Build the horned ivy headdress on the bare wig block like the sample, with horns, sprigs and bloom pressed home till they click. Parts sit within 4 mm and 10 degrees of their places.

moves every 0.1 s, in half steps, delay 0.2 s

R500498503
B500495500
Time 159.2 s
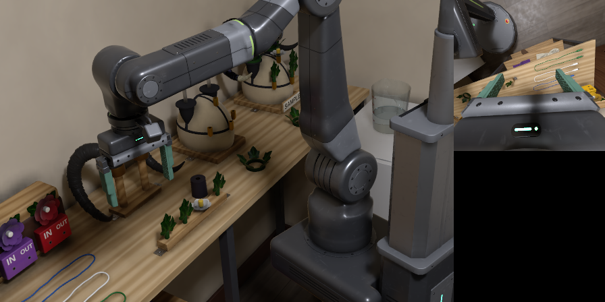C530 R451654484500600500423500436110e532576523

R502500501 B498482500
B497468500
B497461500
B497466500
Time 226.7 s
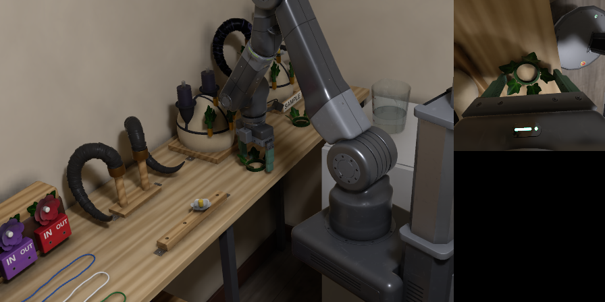C530 R505732629500600500565500424099e522592588

R501486498500498500500
R503470500
R502442501500494500500
R501418498500490500500
R501400498500486500500
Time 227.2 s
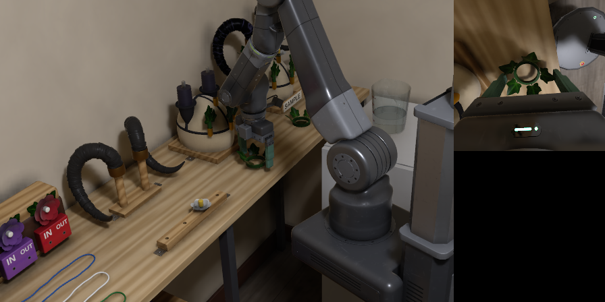C530 R505725629500600500567500425099e526588584

R501396498500486500500
R497396505500486500500
R491400513500484500500
R481408531500482500500
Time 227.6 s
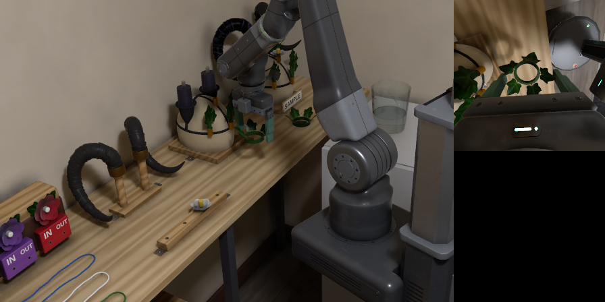C530 R505703630500600500574500433099e538580572

R472416547500482500500
R465422556498482499500
R460428560498482499500
R455440568500482500500
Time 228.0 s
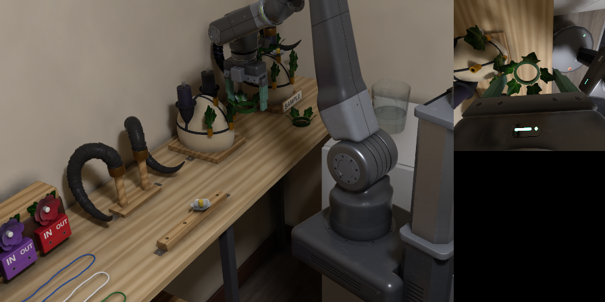C530 R499684639500600500583500444099e540579570

R452452576502482501500
R450464582500482500500
R447468583500482500500
R446470584502484501500
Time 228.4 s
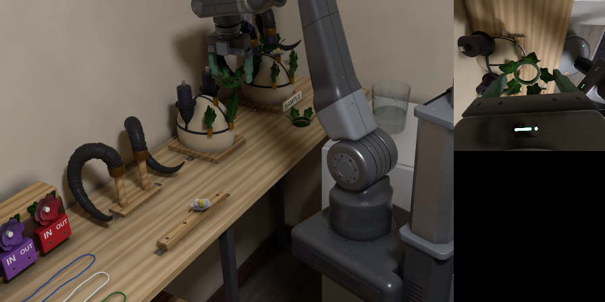C530 R489673656500600500590500456099e533584580

R448472581502484501500
R455482571502484501500
R464494558502488501500
R479504534502492501500
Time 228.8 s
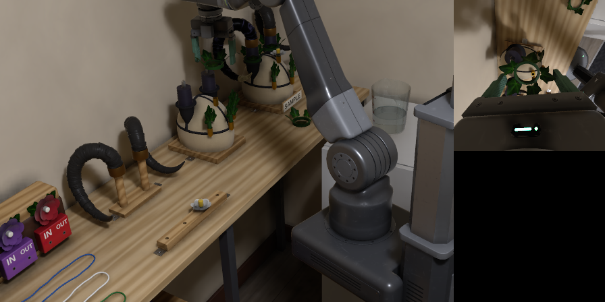C530 R478668674500600500594500467099e523594594

R491510513
R499506502
hold
R501500498
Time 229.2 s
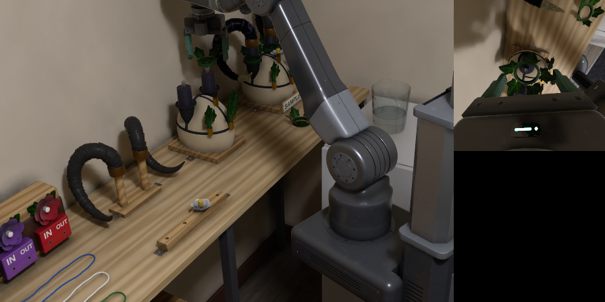C530 R475669679500600500596500471099e520598598

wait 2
R501506498
R500514497
R500524497
R498530499500502500500
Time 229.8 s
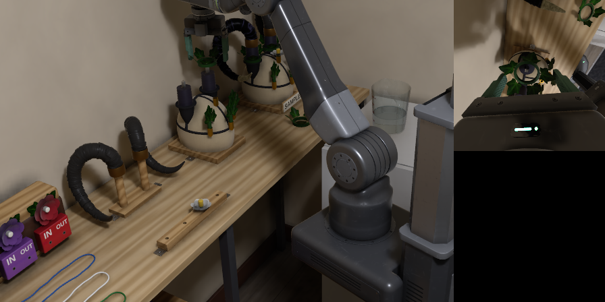C530 R475670679500600500596500471099e520598598

R501532498
R501530498
R501536498
R501544498
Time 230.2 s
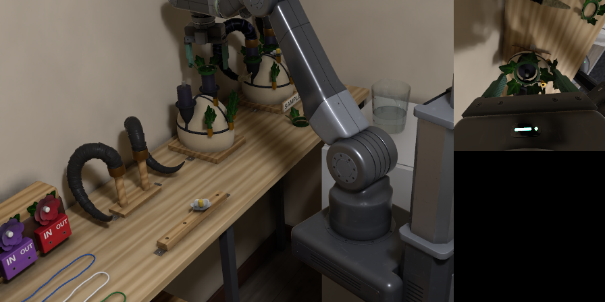C530 R474677679500600500595500470099e519600599

R501544498
R501536498
R501522498
R502510497
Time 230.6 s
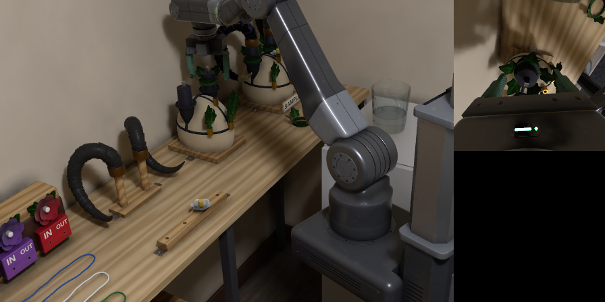C530 R474685679500600500595500470099e518601601

hold
hold
hold
R501498498500500500512
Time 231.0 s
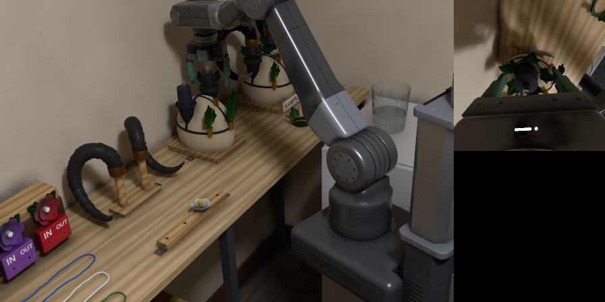C530 R474689679500600500595500470099e517602601

hold
hold
hold
hold
hold
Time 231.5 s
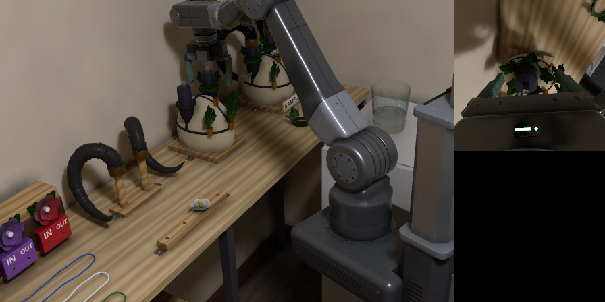C530 R474689679500600500595500470110e517602601

R501488498
R501472498
R501450498
R504434498
R510428500
R520436502
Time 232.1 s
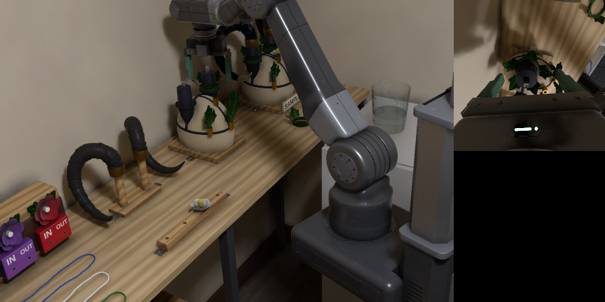C530 R474681679500600500595500470110e519600599

R546462508500502500500
R568492514500504500500
R585516518500504500500
R591534517500504500500
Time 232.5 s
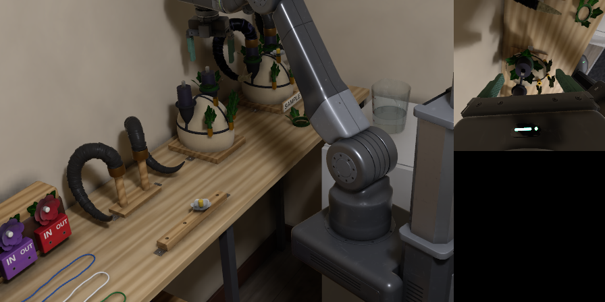C530 R479671679500600500595500469110e522597598

R586548516500504500500
R580556515500506500500
R576564514
R574568513501504498500
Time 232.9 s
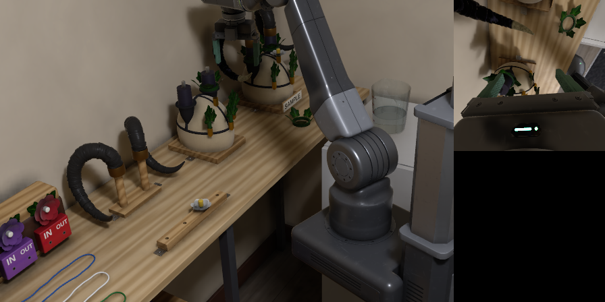C530 R498677683500600500594500466110e530594600

R574570513501504498500
R574570513500504500500
R571570513500506500500
R571570513
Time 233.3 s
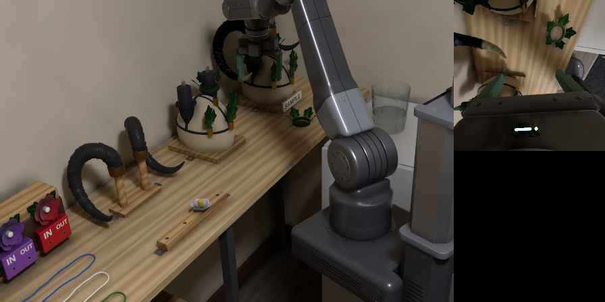C530 R516694687500600500593500463110e537597606

R572568512500504500500
R572568512500504500500
R568566514501504498500
R562560512501504498500
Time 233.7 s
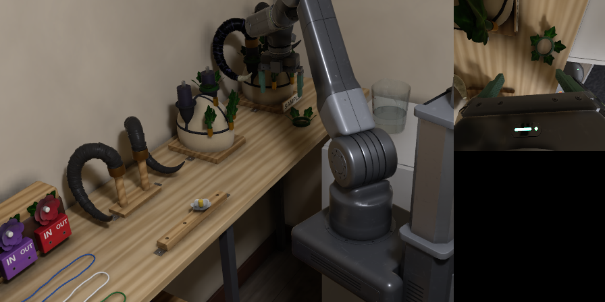C530 R532710690499600499591500459110e542601614

R546542508
R528524502500502500500
R513510499
hold
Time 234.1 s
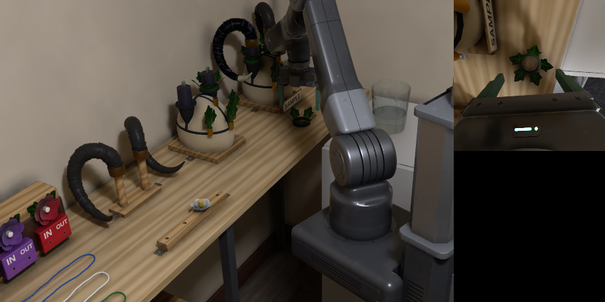C530 R544722693500600499590500457110e545606620

hold
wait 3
R497496498
hold
R498498496
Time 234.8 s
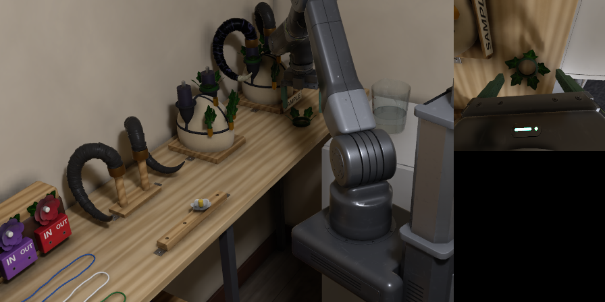C530 R545723693500600499590500457110e546606620

hold
hold
R500510497
R501522496502498501500
R501534496
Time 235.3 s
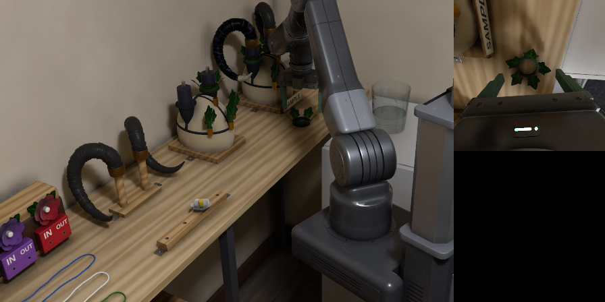C530 R545723693500600499590500457110e545606621

R501538496500498500497
R501532496
R500516497
R500506497503500500497
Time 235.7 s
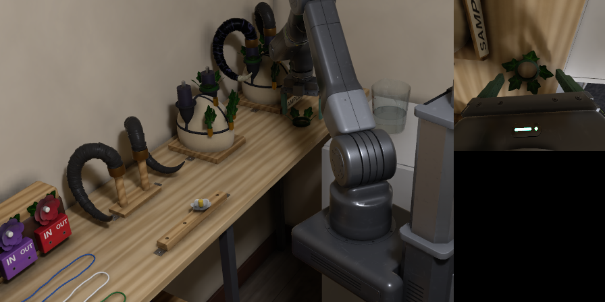C530 R545730692500600499591500458109e545610624

hold
R500498497500500500497
hold
R501498498500500500497
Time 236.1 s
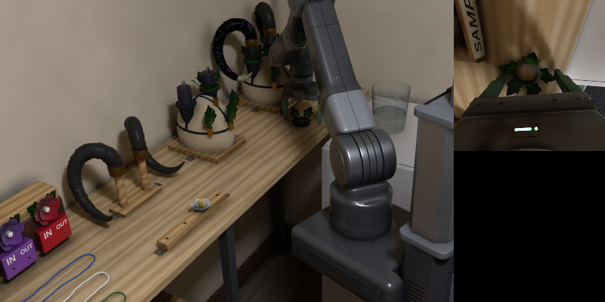C530 R545732692500600500591500458101e544610624

hold
R500498497500500500497
hold
hold
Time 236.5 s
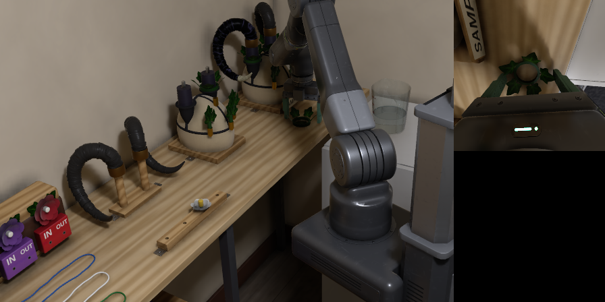C530 R545732692500600500591500458099e544610624

R498488496500500500496
R493474493500500500509
R478454482500498500500
R462440471
R448432463500498500500
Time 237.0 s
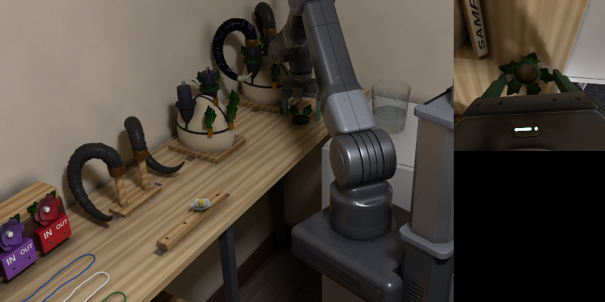C530 R544729691500600500591500458098e544609623

R439430458500496500500
R437428454500496500500
R437430454
R436430455500496500500
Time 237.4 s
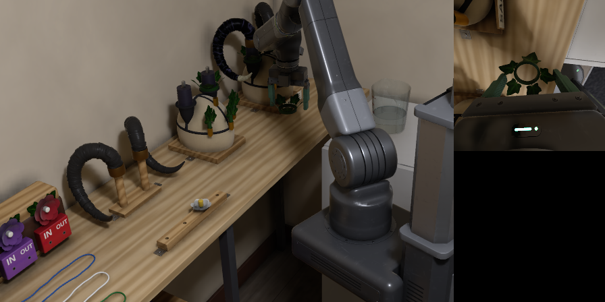C530 R530712683500600500592500461099e540597609

R436430455
R436430455499496502500
R436432455
R436430455500496500500
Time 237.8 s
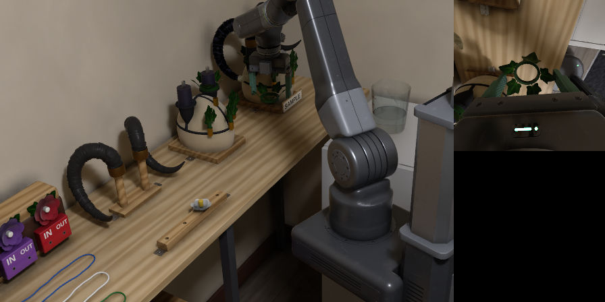C530 R516697673500600500593500463099e537590596

R436430455
R436432455500498500500
R435434457499496502500
R426442463499496502500
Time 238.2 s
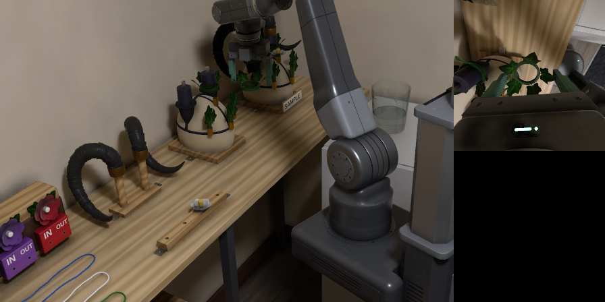C530 R502682664500600501594500465099e535586586

R419454470
R410466479500496500500
R405472482
R403474486499496502500
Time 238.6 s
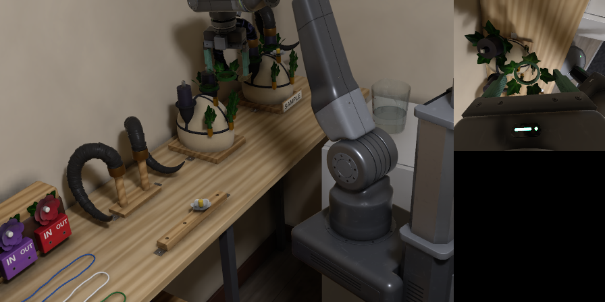C530 R486672658500600500594500467099e532585582

R406476488
R418488489500498500500
R435500489500498500500
R461508492
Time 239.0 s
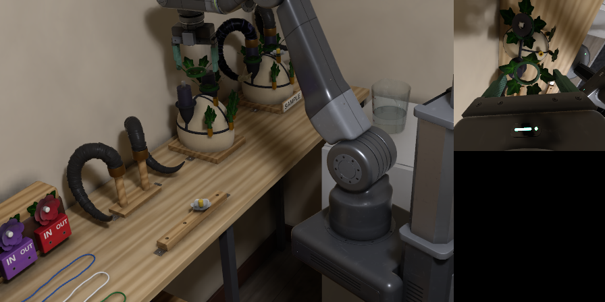C530 R463667656500600500595500470099e519591584

R485512497
R498508499
hold
hold
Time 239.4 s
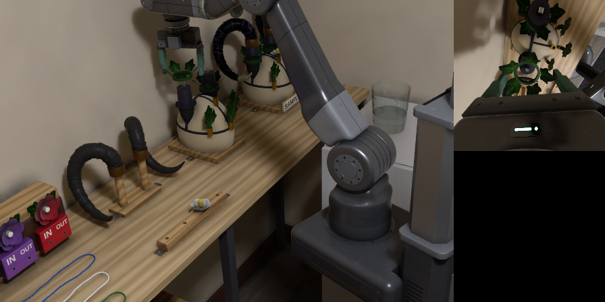C530 R458669655500600500595500470099e516593585

hold
hold
R503498500
R504500501
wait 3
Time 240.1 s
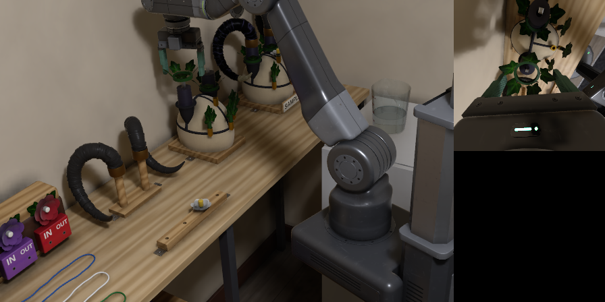C530 R458670655500600500595500470099e516593585

R501504498500498500500
R501512498
R501524496
R501530496502498501500
R501532498
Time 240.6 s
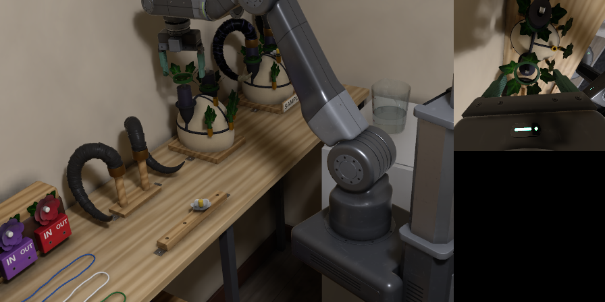C530 R458672655500600500596500471099e516593585

R503532500
R503538500
R501544498
R501542498
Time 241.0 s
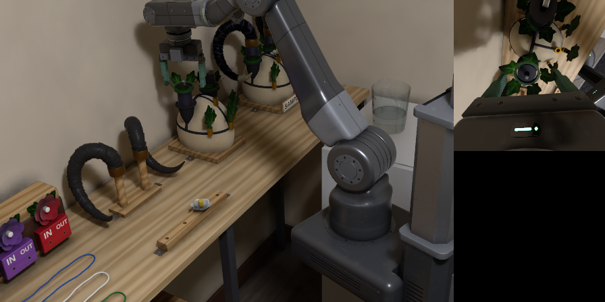C530 R458679655500600500596500472099e515594586

R501536498
R504522498500500500500
R504510498
R501502498
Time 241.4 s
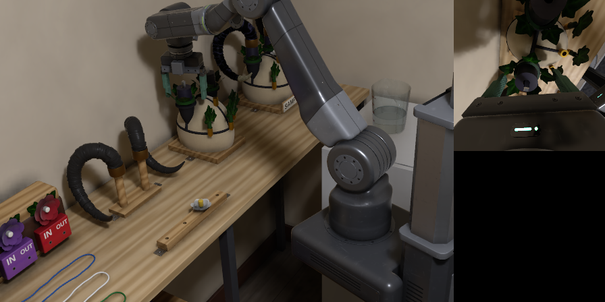C530 R458688655500600500596500472099e513596588

hold
hold
hold
R503498500500500500512
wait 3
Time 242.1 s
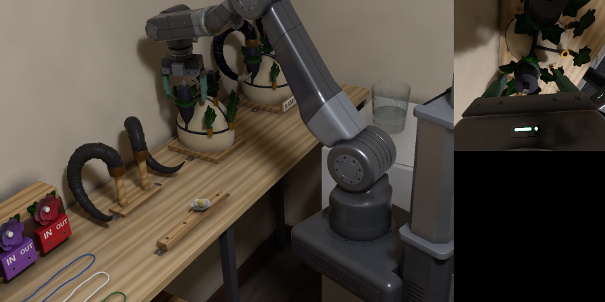C530 R458689655500600500596500472099e513596588

hold
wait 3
R501486498
R501470498
R501446498
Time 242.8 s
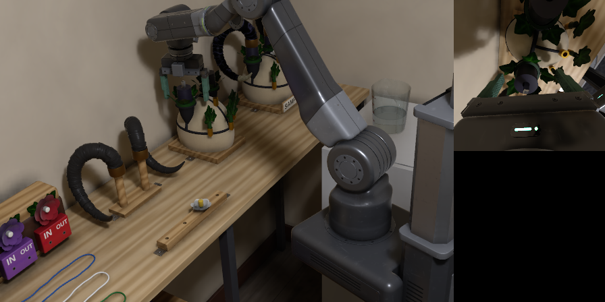C530 R458689655500600500596500472110e513596588

R502428497500502500460
R504426491500508500460
R505438482500514500460
R506468467500522500500
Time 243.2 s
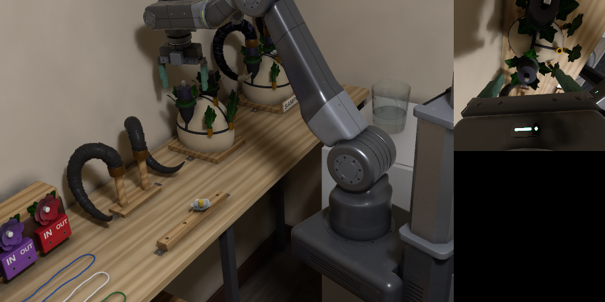C530 R458676654500600500596500470110e516593585

R509498452500530500460
R509518445500536500460
R508526440500538500464
R508528440500538500500
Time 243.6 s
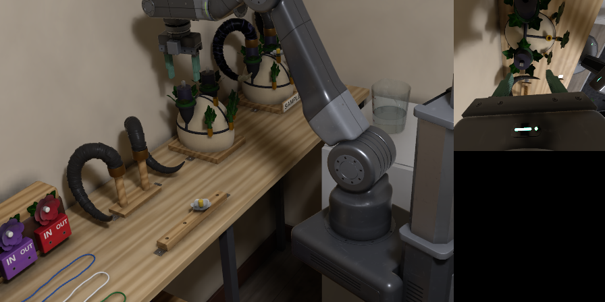C530 R459672646500600500588500453051e519589579

R511528439500536500500
R511528439500536500500
R510528441500538500500
R510526441500538500500
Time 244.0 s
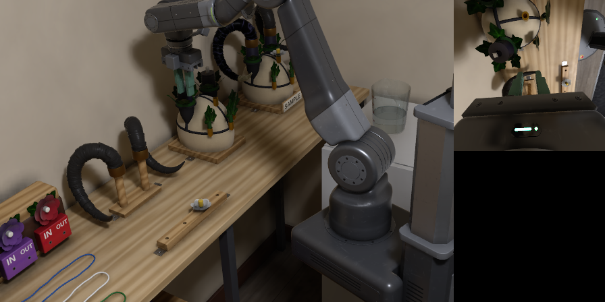C530 R460678633500600501572500430026e522585572

R510526441499536502500
R509526438499536502500
R511528439500538500500
R510528441500538500500
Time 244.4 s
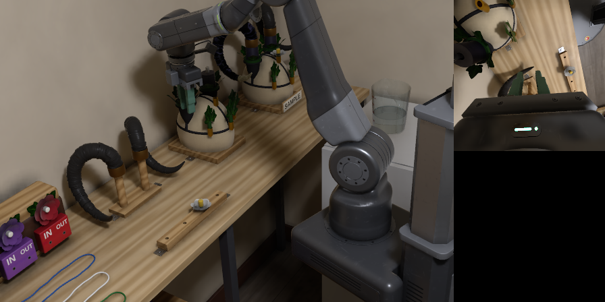C530 R462684621500600501549501413026e525583566

R510528441500538500500
R511528439498538499500
R511526439499538502500
R508526440499536502500
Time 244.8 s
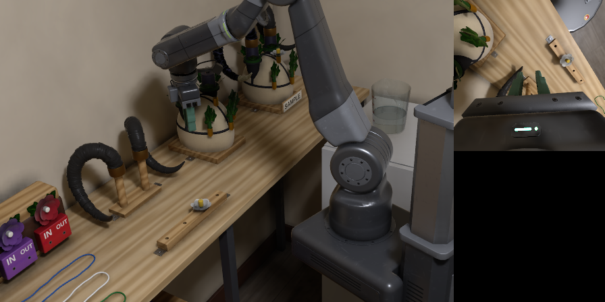C530 R463690609500600501525501403026e526582562

R510528441500536500500
R510528441500538500500
R510528441499538502500
R510526441499538502500
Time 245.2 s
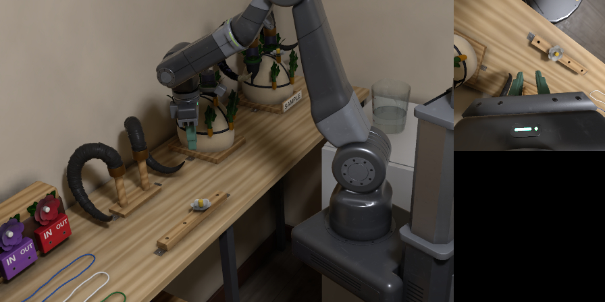C530 R465697594500600501494501400026e527581556

R508528442500538500500
R508530442500536500500
R509534448498536499500
R506544463497532500500
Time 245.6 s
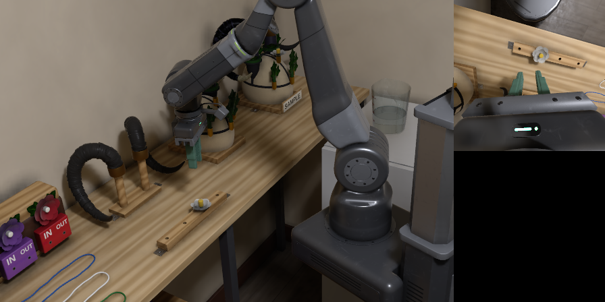C530 R466704581500600501466501406026e526581552

R503554478499526502500
R502548490500518500500
R502532497500512500500
R503514500
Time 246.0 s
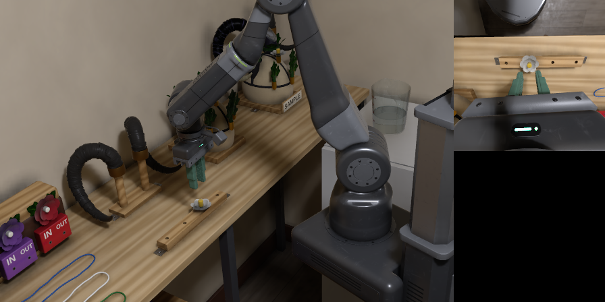C530 R467713574500600500447500415026e521583551

hold
hold
R502500501
R502502501
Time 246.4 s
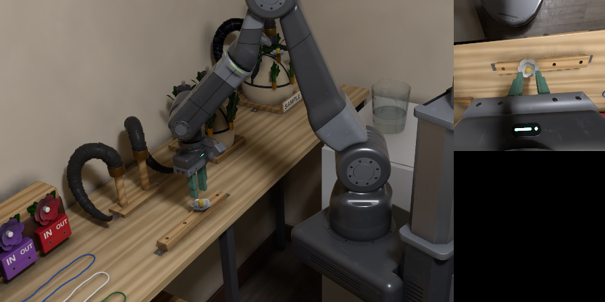C530 R467717574500600500443500418026e517584551

R503508502
R503516502
R503526502
R503530502499500502497
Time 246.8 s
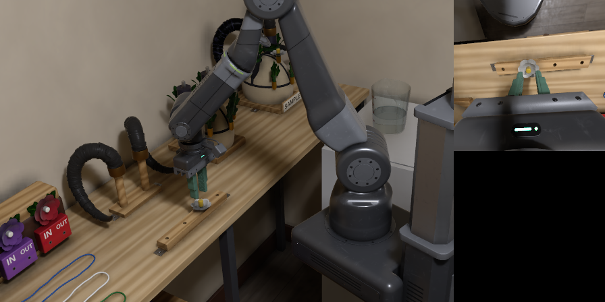C530 R467719574500600500443500418026e516585551

R503524502
R502514501
hold
R501500498500500500497
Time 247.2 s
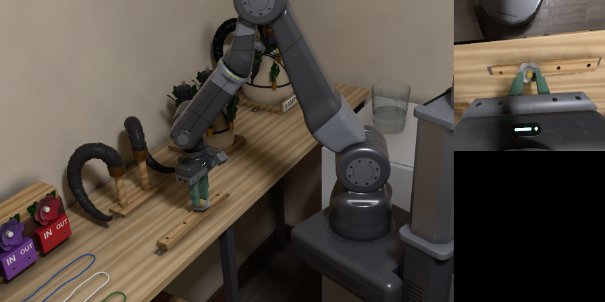C530 R467725574500600500443500418023e511587552

hold
R502500501500500500497
hold
R502498501500500500497
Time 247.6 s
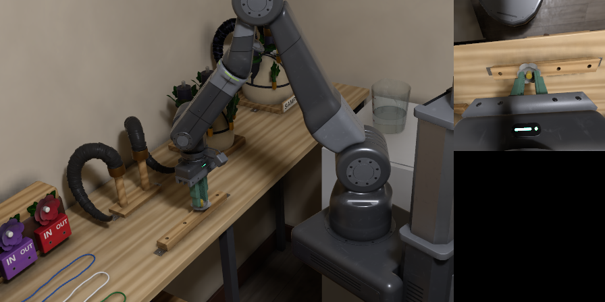C530 R467725574500600500443500418017e511588552

hold
R503498500500500500497
hold
hold
hold
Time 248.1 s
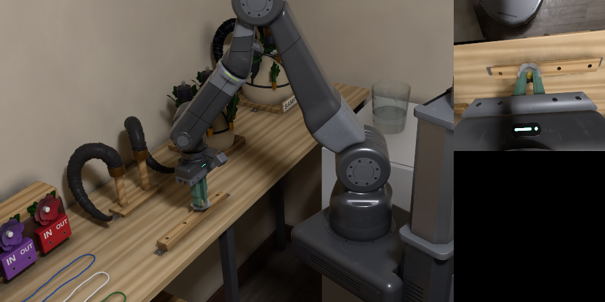C530 R467725574500600500443500418012e511588552

hold
R502494501
R502486501502500501497
R503466500
R503448502500500500500
R504432515
